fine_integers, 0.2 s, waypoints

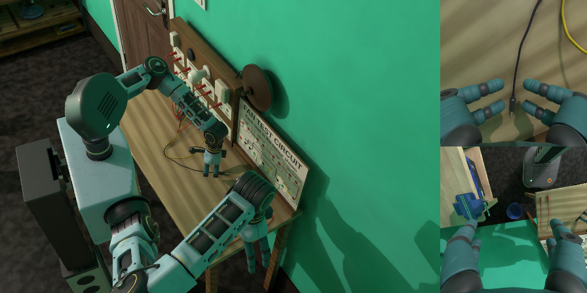R 315 -355 436, 0 0 -100, 0 100 0, 112, tips 19 -66 131, 19 66 131, -19 66 131, -19 -66 131. L 431 159 24, -8 3 -100, 43 90 0, 24, tips 19 20 109, 19 -20 109, -19 -20 109, -19 20 109. Base. Camera 52 -763 1382, 26 58 -77, 92 -39 2
31517,-35505,43606,0,-31396,-26,11170,1857,-6585,13116,1857,6571,13121,-1857,6571,13121,-1857,-6570,13121,43136,15869,2391,-6671,-29828,-251,2401,1857,2000,10921,1857,-2021,10880,-1857,-2009,10890,-1857,2021,10883,0,0,0

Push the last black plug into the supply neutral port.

31528,-35512,43605,-1,-31397,-10,11170,1857,-6583,13116,1857,6567,13122,-1857,6567,13123,-1857,-6567,13123,43512,15863,1688,-7731,-29605,-422,2424,1857,1998,10926,1857,-1953,10902,-1857,-2017,10881,-1857,2028,10873,-1,0,1
